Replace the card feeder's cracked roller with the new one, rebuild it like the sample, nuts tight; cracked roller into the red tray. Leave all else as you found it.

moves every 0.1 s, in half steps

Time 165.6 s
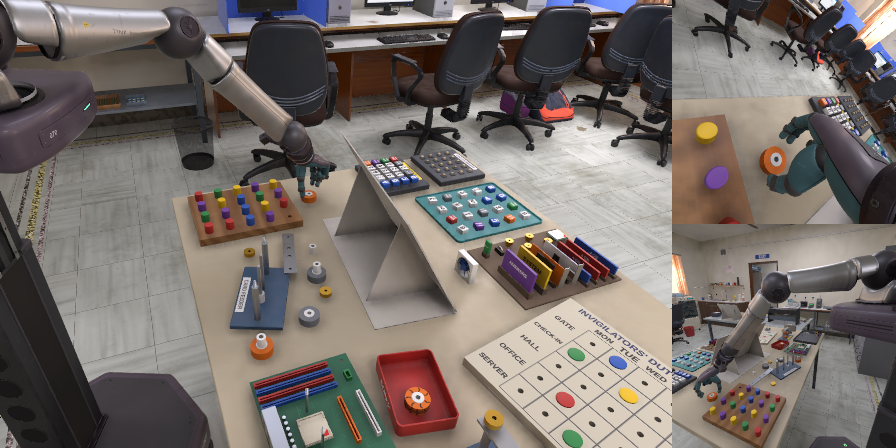C534 R485675551500600499544501590058t515510624i524583625m507583625r490540566l479540559e421558500

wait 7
R499496497
hold
hold
hold
R498512495t500506500i500495500m500495500
R498526493502500501500
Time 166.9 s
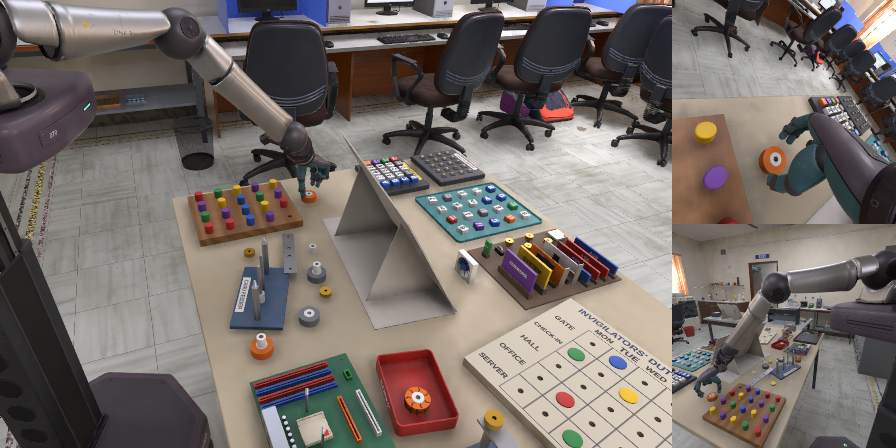C534 R485676551500600500544500590053t515513625i524581625m507581625r490540566l479540559e421559500

R498532493i500495500m500495500
R498526495t500504500i500495500m500495500
R499514497t500504500i500495500m500495500
Rt500504500i500495500m500495500
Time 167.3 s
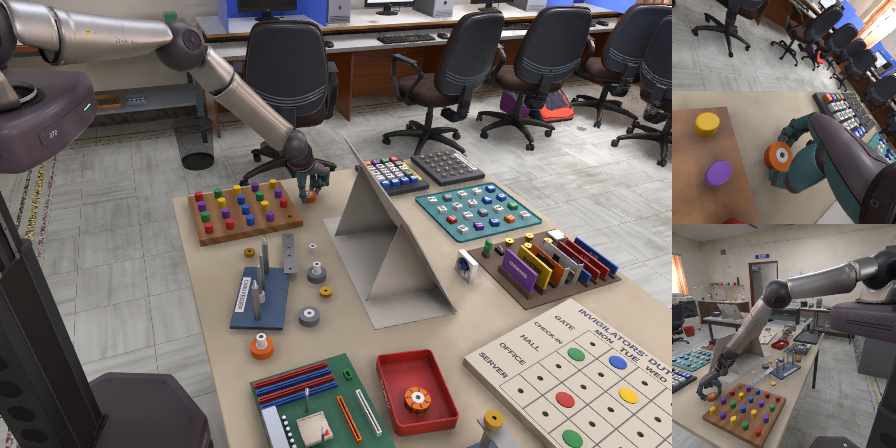C534 R485681551500600500544500590041t515518625i524574625m507574625r490540566l479540559e422564498

Rt500504500i500495500m500495500
Rt500504500i500495500m500495500
Rt500501500i500499500m500499500
Rt500506499i499498499m500498499r500500499
Rt501512498i499496499m500496499r500500497l500500498
R497496497t501516497i499493499m500494498
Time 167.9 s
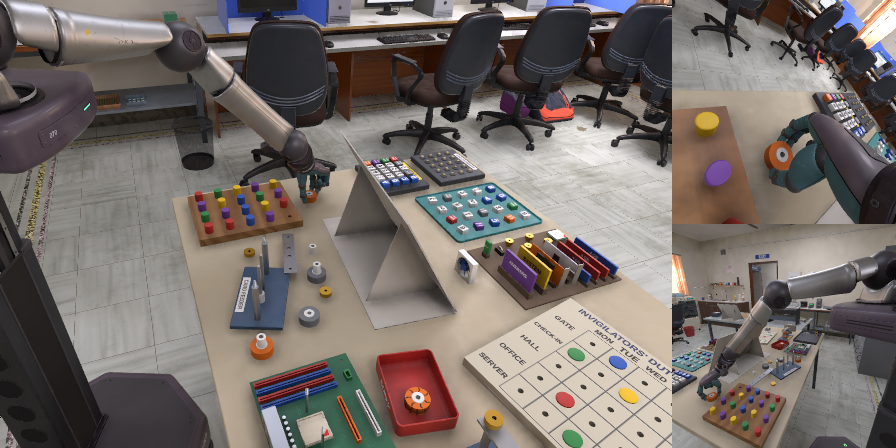C534 R485681551500600500544500590037t515520625i524572625m507572625r490540565l479540559e422564498

R496488499r500500497l501500497
R496476499t501515497i499491499m499492498r500500497
R498464499i499491498l501501498
R499456497r500500497l500500498
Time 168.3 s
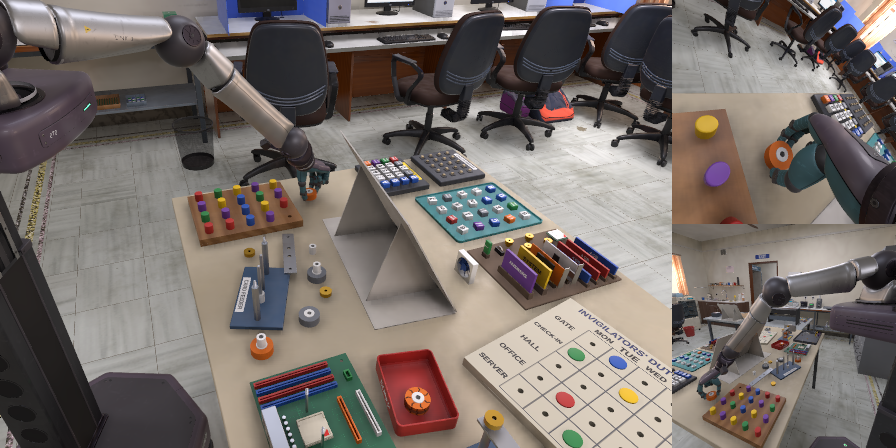C534 R485678551500600500544500590036t515521624i524572626m506571625r490540561l479540556e422561499

R497458497m500493498l500500498
R497466497
R497478497r500501497l500501498
hold
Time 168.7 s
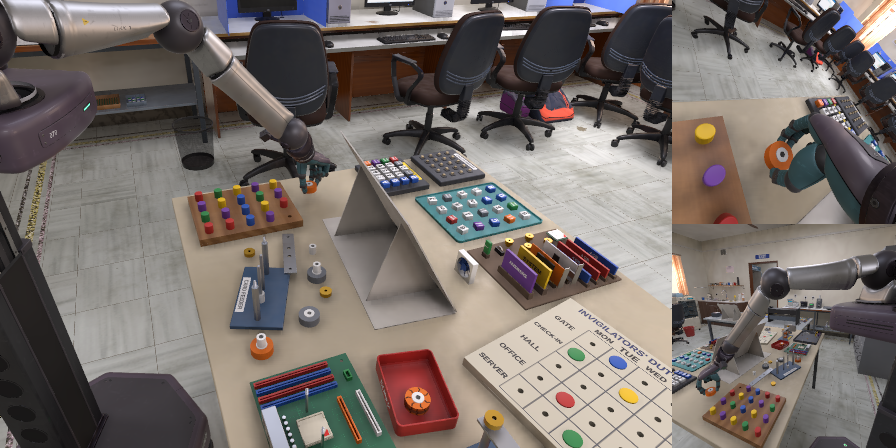C534 R485672551500600500544500590035t515520624i524572625m506571625r490540559l479540553e422555501

hold
Rr500501499l500501498
hold
hold
R494480498r499501499
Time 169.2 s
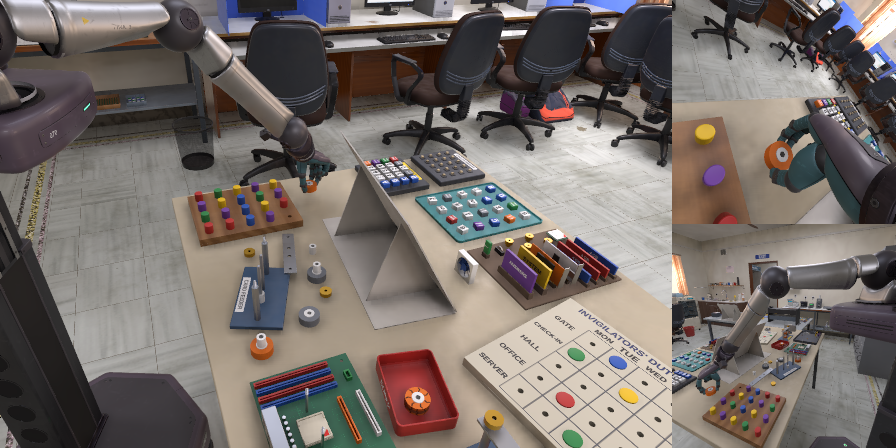C534 R485672551500600500544500590036t515520624i524572625m506571625r490542557l478542551e421555501

R491460495
R487434489500502500500
R479416477500504500500
R469408452500508500500
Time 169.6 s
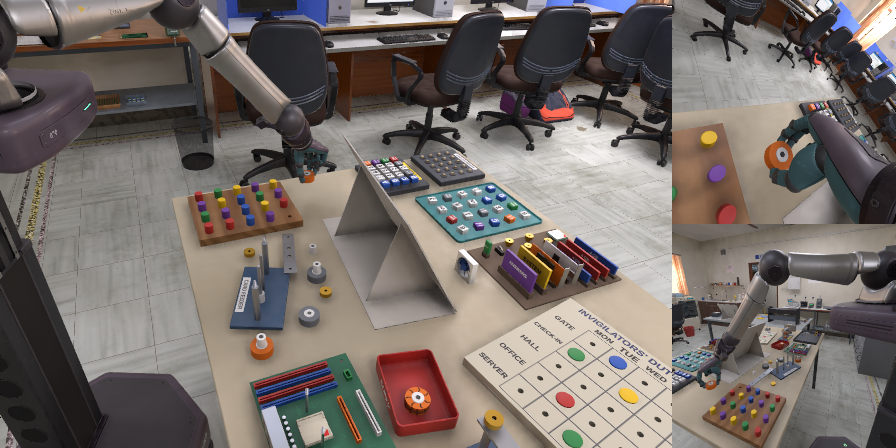C534 R483661549500600500546500589035t515520624i524572625m506571625r489542556l478542551e420544502

R459410427500512500500
R452426401498514499500e474392501
R451442387498512499500e472414500
R455460376500512500500e480438497
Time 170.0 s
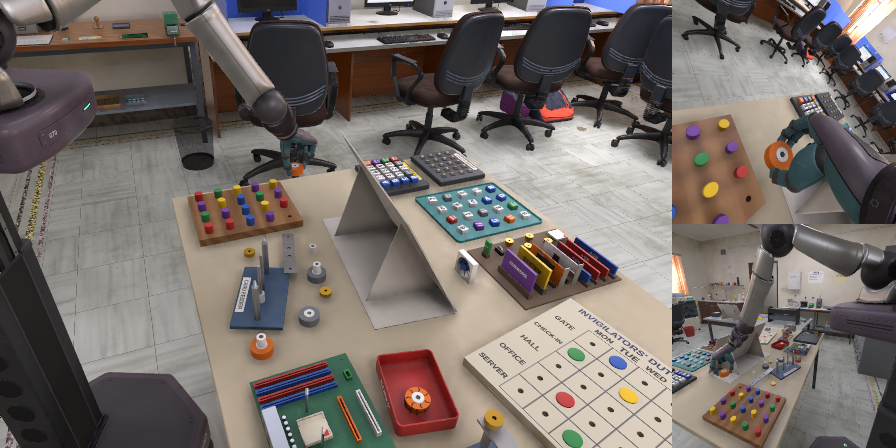C534 R476649532501600500552500585035t515520624i524572625m506571625r489542556l478542551e416525503

R461472370500510500500e493456491
R469482366499510502500e506470485
R476488365499508502500e515482482
R481490363499508502500e523490479
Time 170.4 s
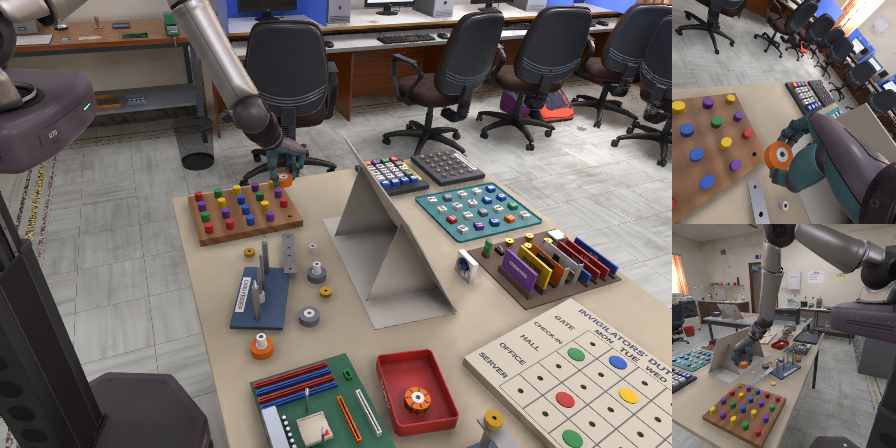C534 R471646510500600500557500582035t515520624i524572625m506571625r489542556l478542551e416519501

R486492362500508500500e531496473
R486488362500508500500e535496468
R488486363500510500500e539498464
R488484363499510502500e544500457
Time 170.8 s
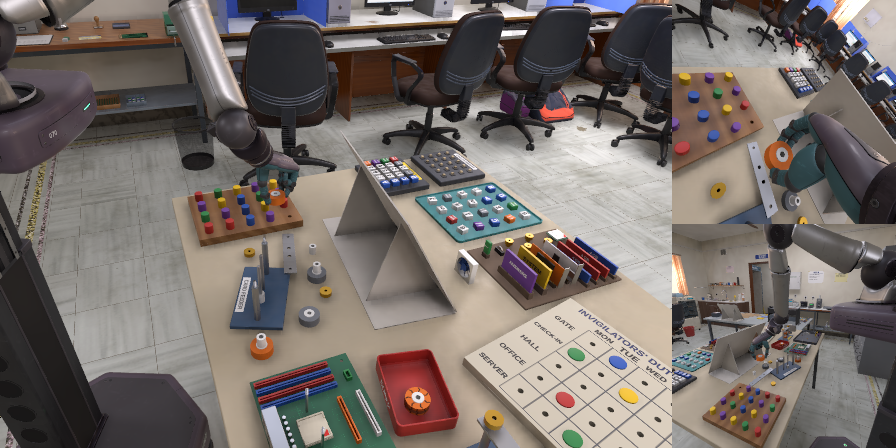C534 R469644487500600500561499579035t515520624i524572625m506571625r489542556l478542551e421518496

R487484365499510502500e545502455
R485492364501510503500e551512451
R484504368501508503500
R485522381500508500500t500515497
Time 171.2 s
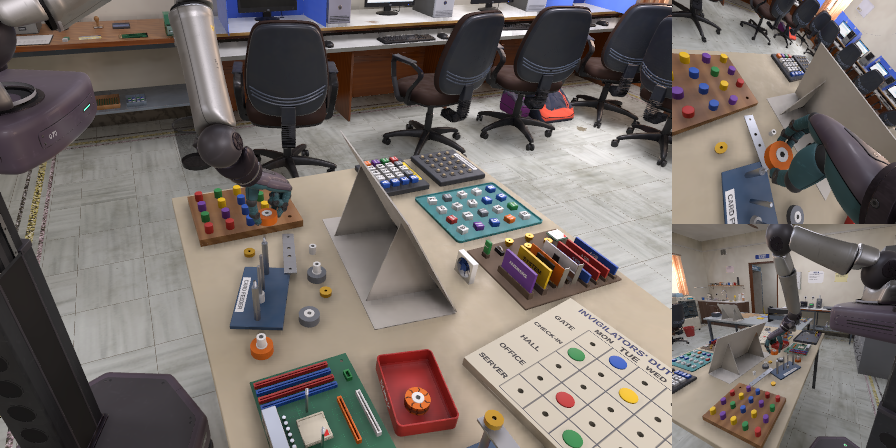C534 R467643464499600501566500576035t515520624i524572625m506571625r489542556l478542551e430519487

R487534399
R490540424500502500500
R493536444
R494528464
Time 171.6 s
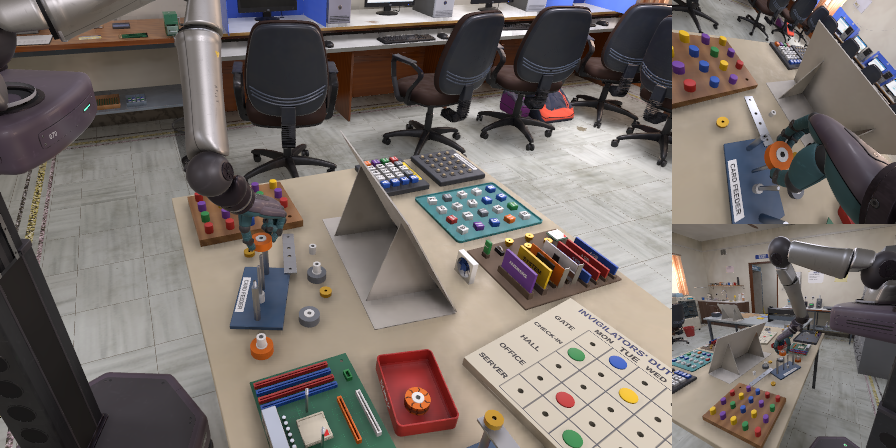C534 R465650451499600501567500575035t514520624i524571625m506571625r489542556l478542551e438527479

R496518477e512526492
hold
hold
hold
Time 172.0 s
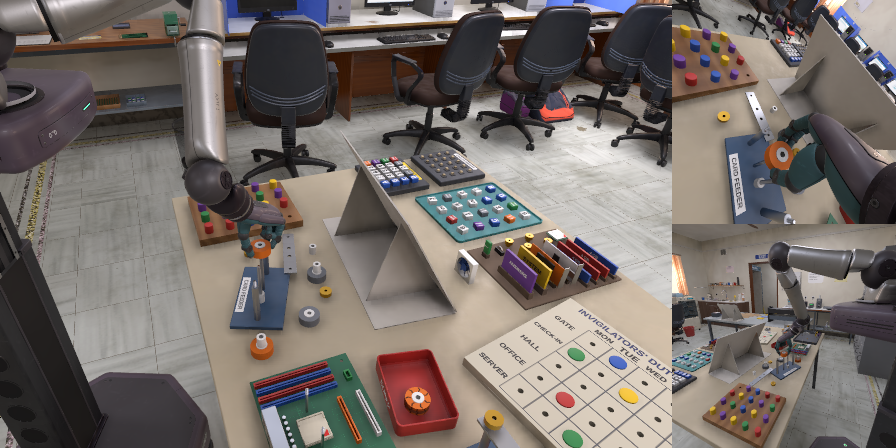C534 R465651449499600501567500575035t514520624i524571625m506571625r489542556l478542551e440531478

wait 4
R499500497
R499504497
R499508497
R498510499
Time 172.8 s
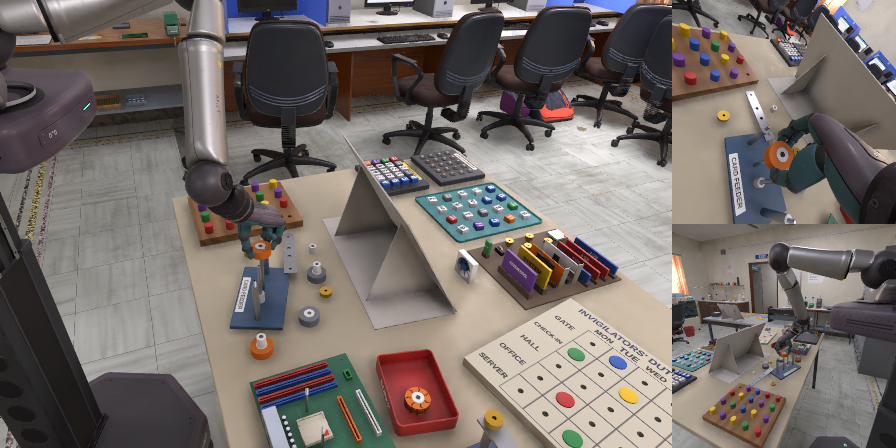C534 R465652449499600501567500575035t514520624i524571625m506571625r489542556l478542551e440531478

R498512499
R498512499
hold
R497504497
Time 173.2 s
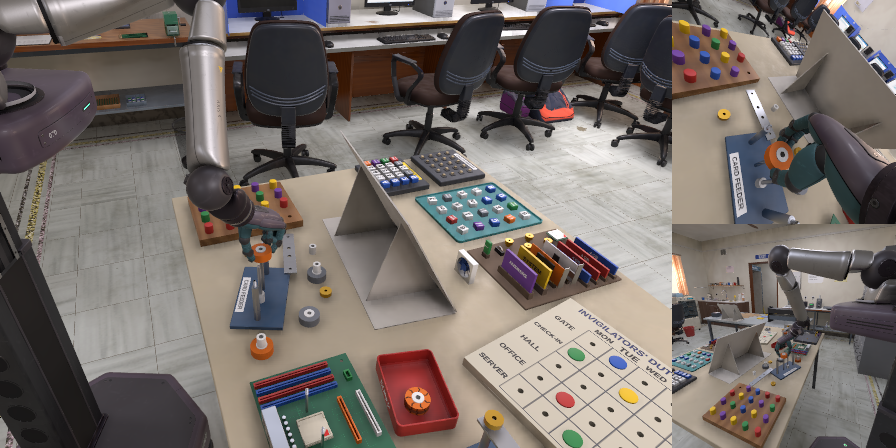C534 R465654449499600501567500575035t514520624i524571625m506571625r489542556l478542551e440533478

hold
hold
hold
R498510499
R498524499
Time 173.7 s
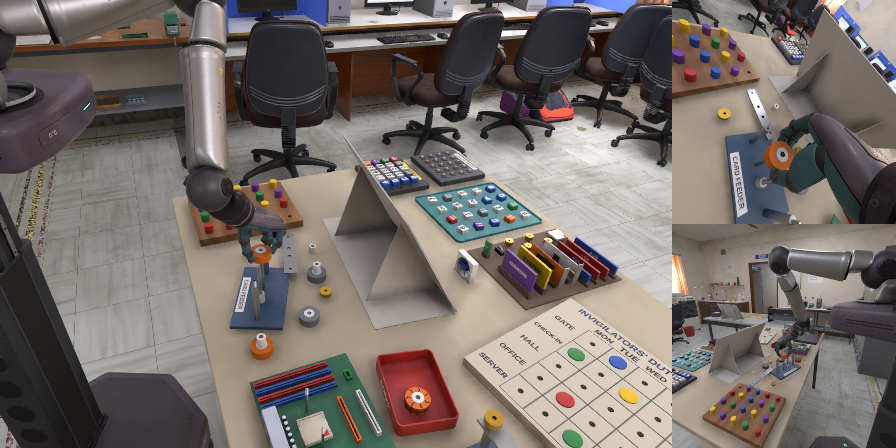C534 R465655449499600501567500575035t514520624i524571625m506571625r489542556l478542551e441534478

R498544499
R499560497
R499570497e509564493
R498574499
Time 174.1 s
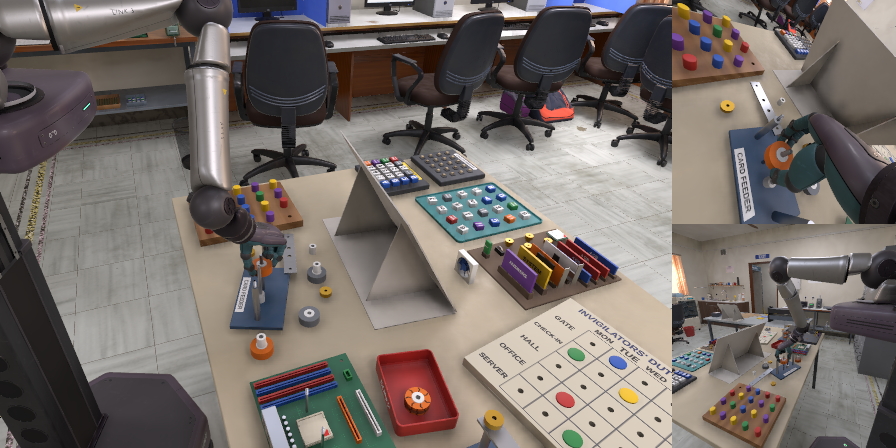C534 R465666449499600501567500575035t514520624i524571625m506571625r489542556l478542551e442541476

R498572499
R496566499
R497548497
R499530497
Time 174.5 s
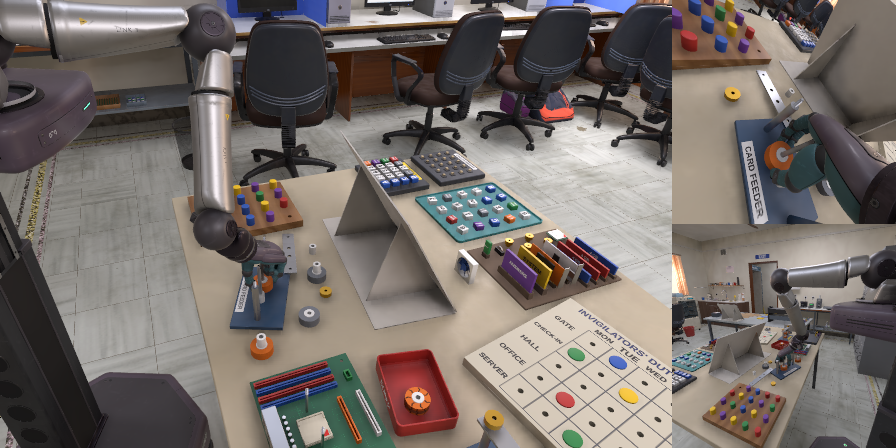C534 R465676449499600501567500575035t514520624i524571625m506571625r489542556l478542551e443551474

hold
hold
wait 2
Rt502515497
hold
